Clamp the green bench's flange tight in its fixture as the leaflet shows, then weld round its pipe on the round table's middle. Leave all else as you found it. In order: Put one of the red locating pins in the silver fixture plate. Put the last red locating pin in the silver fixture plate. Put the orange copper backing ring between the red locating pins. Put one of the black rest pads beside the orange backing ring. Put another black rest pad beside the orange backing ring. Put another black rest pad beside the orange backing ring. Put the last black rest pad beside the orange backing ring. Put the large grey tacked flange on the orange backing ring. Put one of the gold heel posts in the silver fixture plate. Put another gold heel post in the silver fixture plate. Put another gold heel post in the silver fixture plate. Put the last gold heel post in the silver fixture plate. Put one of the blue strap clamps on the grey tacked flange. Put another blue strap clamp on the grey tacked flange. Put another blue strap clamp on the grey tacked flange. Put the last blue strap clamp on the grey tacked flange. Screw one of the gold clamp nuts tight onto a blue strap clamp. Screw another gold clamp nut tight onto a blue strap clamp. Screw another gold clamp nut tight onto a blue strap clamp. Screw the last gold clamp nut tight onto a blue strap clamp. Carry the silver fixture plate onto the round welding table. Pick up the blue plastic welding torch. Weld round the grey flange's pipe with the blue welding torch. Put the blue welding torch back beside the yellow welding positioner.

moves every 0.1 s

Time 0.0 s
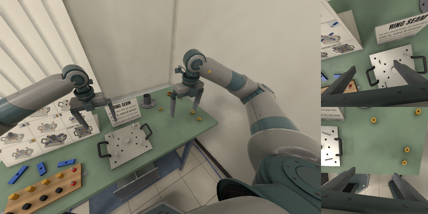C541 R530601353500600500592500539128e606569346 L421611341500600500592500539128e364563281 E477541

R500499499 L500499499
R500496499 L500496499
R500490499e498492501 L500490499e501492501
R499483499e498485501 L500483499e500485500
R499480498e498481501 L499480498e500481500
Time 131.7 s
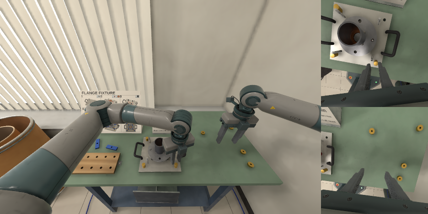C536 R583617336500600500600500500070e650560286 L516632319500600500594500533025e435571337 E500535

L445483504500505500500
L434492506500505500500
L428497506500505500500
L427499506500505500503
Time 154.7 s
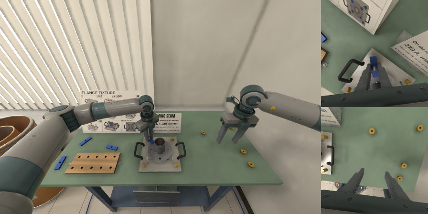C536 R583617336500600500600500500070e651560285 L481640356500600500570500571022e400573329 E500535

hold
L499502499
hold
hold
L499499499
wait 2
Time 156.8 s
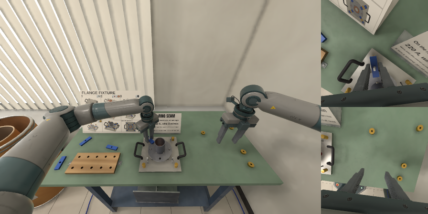C536 R583617336500600500600500500070e651560285 L481640356500600500570500571029e400573329 E500535

L495469498500496500500
L487464497500493500500
L473471495500490500500
L458483493500488500500
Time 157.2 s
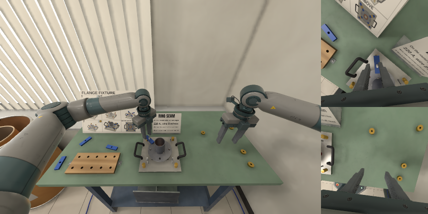C536 R583617336500600500600500500070e651560285 L476630356500600500565500576029e397568329 E500535

L444492492500486500500
L436497491500484500503e448497472
L432499490499484500500e446495468
L432499489499484500503e447495465
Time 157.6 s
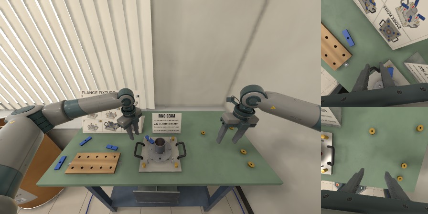C536 R583617336500600500600500500070e651560285 L457629353500600500551500586035e381567321 E500535

L432499489499484500500
L432499490500484500503
L433502490500483501500
L436506490500484501500
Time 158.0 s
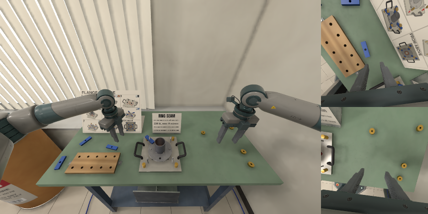C536 R583616336500600500600500500070e651560286 L436629350500600500535500594038e365566308 E500535

L446518491500487501500
L459529493500491500500
L475532496500495500500
L487527498
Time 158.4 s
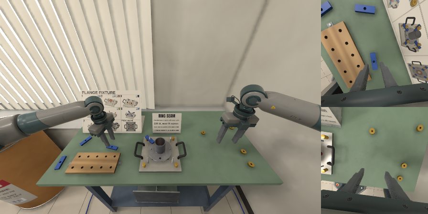C536 R583616336500600500600500500070e652560286 L423637349500600500525500597038e356569297 E500535

L495516499
hold
hold
hold
hold
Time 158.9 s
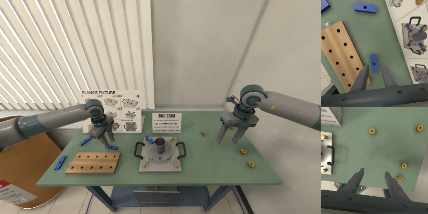C536 R583616336500600500600500500070e651560286 L422640348500600500525500597038e355571296 E500535

hold
L501499499
hold
hold
L501499499
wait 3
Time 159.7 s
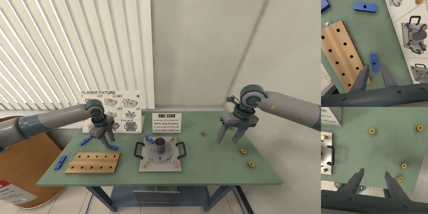C536 R583616336500600500600500500070e651560286 L423640348500600500525500597038e356571296 E500535

L500509499500500500496
L500519499500499500493
L500526498e503509501
L500524499
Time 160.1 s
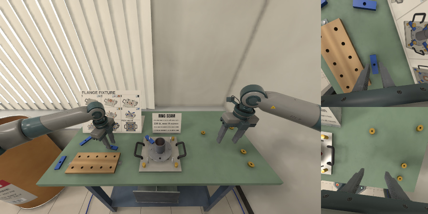C536 R583616336500600500600500500070e651560286 L423645348500600500524500597031e356573296 E500535

L500516499
hold
hold
L500500499500500500496
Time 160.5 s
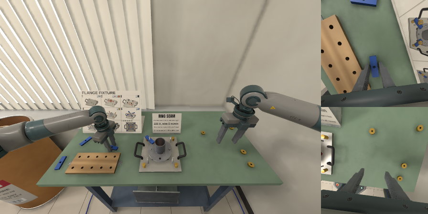C536 R583617336500600500600500500070e651560286 L423650348500600500524500597031e356574296 E500535

hold
L500499499500500500474
hold
hold
hold
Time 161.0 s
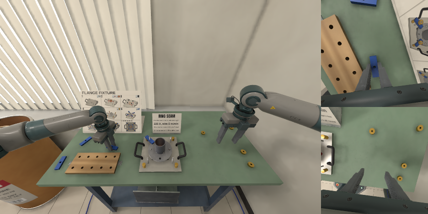C536 R583617336500600500600500500070e651560286 L423650348500600500524500597022e356574296 E500535

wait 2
L500497499
L500491499
L500483499
L499472499500502500500
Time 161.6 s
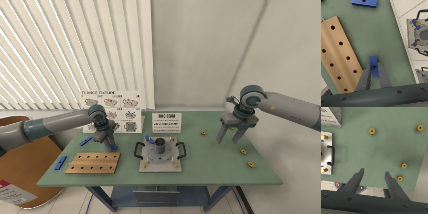C536 R583617336500600500600500500070e651560286 L423647348500600500524500597022e356574296 E500535

L500461499500504500500
L502448498500506500500
L508439497500508500500
L520439494500510500500
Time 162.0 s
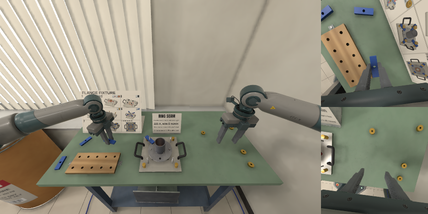C536 R583617336500600500600500500070e651560286 L424631348500600500530500595022e356568297 E500535

L535445490499512500500e519476525
L550460485499512501500e529482534
L560475483499511501500e536487539
L566488480500510500500
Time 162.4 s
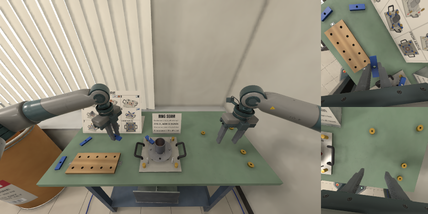C536 R583617336500600500600500500070e651560286 L439619344499600500542501591022e363561306 E500535

L569495480500509500500
L570497479500509499500
L570498480500509499500
L569499480500509499500
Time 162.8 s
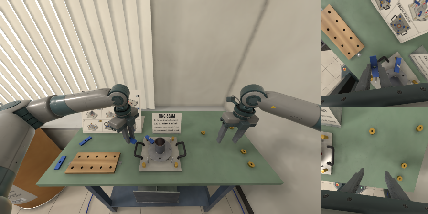C536 R583616336500600500600500500070e651560286 L462618338499600500551501586022e378561319 E500535

L569499480500509499500
L569499480500509499500
L569499480500509499500
L569499479500509500500
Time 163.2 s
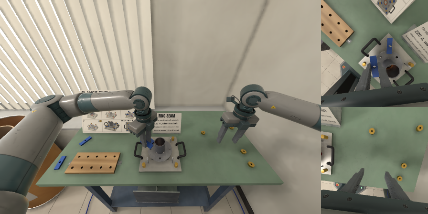C536 R583616336500600500600500500070e651560286 L484618332499600500559501581022e397561329 E500535

L569500479500509500500
L569502479500510500500
L566507480500510499500
L555521483500508499500
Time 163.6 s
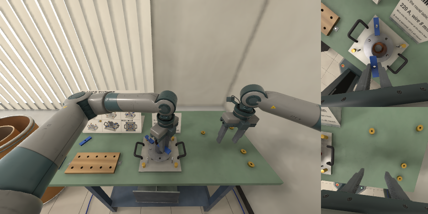C536 R583616336500600500600500500070e651560286 L505619326499600499568501574022e420562336 E500535

L542534487
L525537492e524523500
L512531495501501499500e510519499
L503519498501501499500e501510499
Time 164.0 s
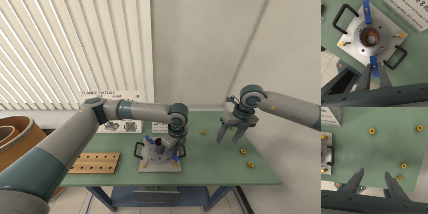C536 R583617336500600500600500500070e651560286 L514630324499600500570501572022e431568337 E500535

hold
hold
hold
L499499499
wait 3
L498498499
hold
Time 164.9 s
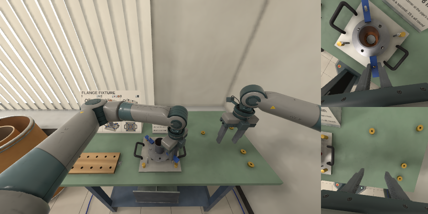C536 R583617336500600500600500500070e651560286 L514632324499600500570500571022e431570337 E500535

hold
L499500498
L499502498
L500504498
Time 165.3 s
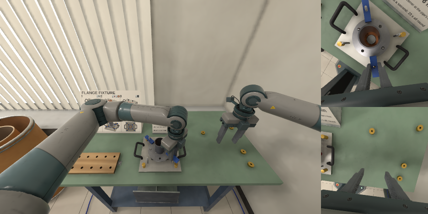C536 R583617336500600500600500500070e651560286 L514633324499600500570500571022e431570337 E500535

L500505498
L500506499
L499506499
L499506499
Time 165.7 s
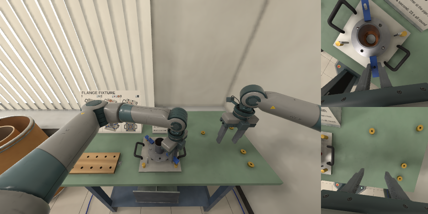C536 R583617336500600500600500500070e651560286 L514635324499600500570500571022e431571337 E500535

L499506499
L499506499
L499506499
L499506499
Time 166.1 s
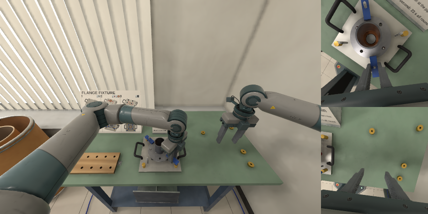C536 R583617336500600500600500500070e651560286 L514637324499600500570500571022e431573336 E500535

L499506499
L499506499
L499506499
L499506499
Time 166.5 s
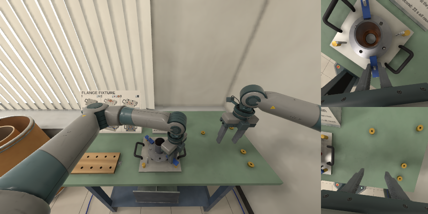C536 R583617336500600500600500500070e651560286 L514639324499600500570500571022e431574336 E500535

L499506499
L499505499
hold
hold
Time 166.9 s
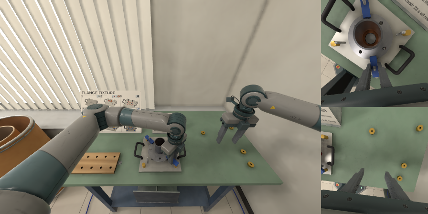C536 R583617336500600500600500500070e651560286 L514641324500600500570500571022e431575336 E500535

hold
L499499499500500500500
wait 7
L499499499500500500514
L499499499500500500507
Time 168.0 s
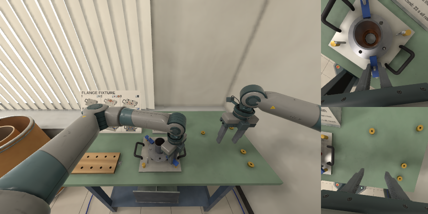C536 R583617336500600500600500500070e651560286 L514640324500600500570500571030e430575336 E500535

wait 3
L499500499
L499499499
L499490498
L498477499500501500500
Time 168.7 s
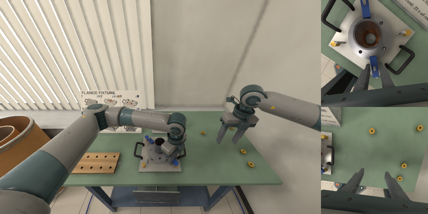C536 R583617336500600500600500500070e651560286 L514640323500600500570500571029e430575336 E500535

L493458500500507500500
L485447503500513500500
L468448507500518500500
L452458512500520500500
